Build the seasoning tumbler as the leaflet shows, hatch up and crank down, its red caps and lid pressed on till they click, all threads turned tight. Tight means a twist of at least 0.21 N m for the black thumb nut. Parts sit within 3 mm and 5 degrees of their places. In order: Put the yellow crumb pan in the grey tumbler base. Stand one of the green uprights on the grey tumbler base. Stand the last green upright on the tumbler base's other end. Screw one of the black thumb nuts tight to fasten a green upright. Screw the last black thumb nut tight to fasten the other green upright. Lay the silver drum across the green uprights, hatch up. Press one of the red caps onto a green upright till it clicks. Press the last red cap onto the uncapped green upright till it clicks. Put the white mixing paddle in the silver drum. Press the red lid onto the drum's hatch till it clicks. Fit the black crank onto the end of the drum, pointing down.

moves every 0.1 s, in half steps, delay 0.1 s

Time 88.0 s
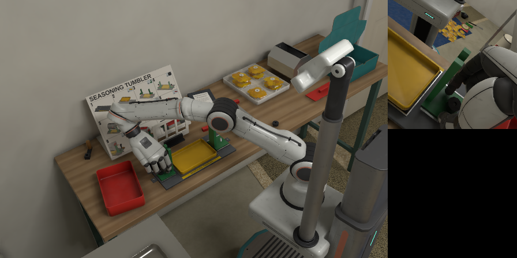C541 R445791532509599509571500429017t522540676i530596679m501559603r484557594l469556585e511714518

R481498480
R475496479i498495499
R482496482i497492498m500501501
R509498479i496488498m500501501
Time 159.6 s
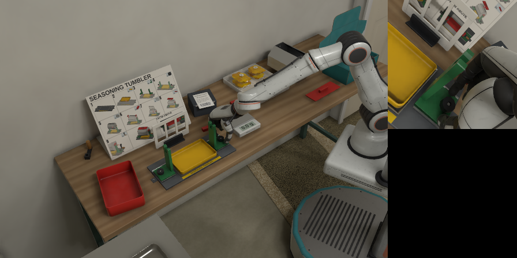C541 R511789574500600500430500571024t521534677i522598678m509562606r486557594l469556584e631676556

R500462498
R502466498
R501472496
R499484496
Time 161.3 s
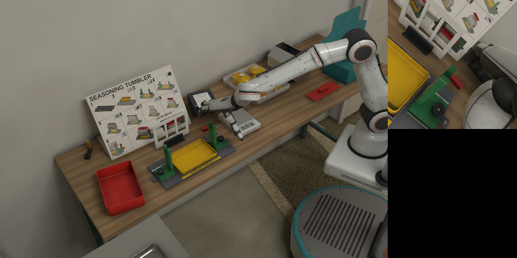C541 R511780574500600500430500571136t521447650i530684647m506684649r483679647l456675622e634675556

R509490509500498500500t500505503i500495506m500495506r500499504l502496505
R526470531500492502500t500510508i500490511m500489511r500490512l503491510
R543452553501488504500t500512511i500488512m500488512r500488512l503488513
R557442567501484506500t500512511i500487512m500487512r500487511l502494506
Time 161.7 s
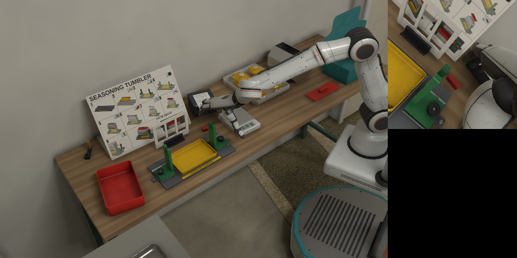C541 R515775579499600500427500568136t521454654i530678655m506678657r482678652l459669629e642672558

R562440577503478510500t500506506i500495505m500495505r500494505l501497503
R569440582508476515500i500495504m500495504r500495504
R566448578510476515500i500496503m500497502r500498502
R559458567510478513500t500501500
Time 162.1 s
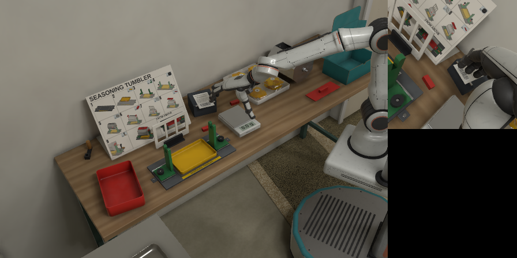C541 R527764594492600502418492556136t521462663i530669663m506669665r482669660l460664634e659668560

R547472554509482511500t500502500
R540480545509486509500t500503501
R533484536509488505500t500501500i500499500m500499500
R528486531508488503500t500504502i500498501m500498501
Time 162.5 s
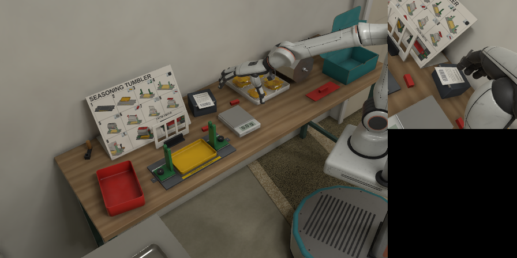C541 R537756608481598506412481542136t521465663i530665666m506666666r482667661l460663634e672667557

R526486529508490503500t500502501i500501500m500500501
R528488529508490503500m500501500
R528488529508490503500
R526490529508490503500
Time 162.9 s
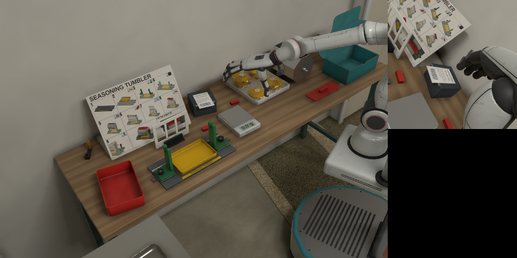C541 R543753616478597510409476533136t521468665i530666666m506666667r482667661l460663634e677667555

R526490531508488503500
R531488534510486501500
R536488542512486498500
R545488551516482496500
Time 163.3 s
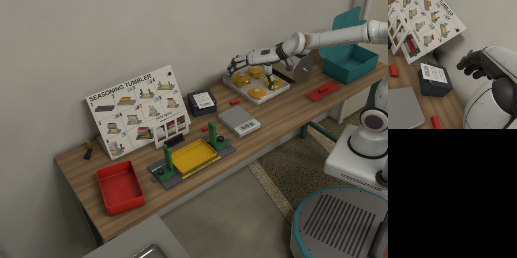C541 R550750625474595515407471521136t521468665i530666666m506667667r482667661l460663634e678667552

R555486566517478492500
R565484583516472486500
R571488596514468480500
R573492602511468472500
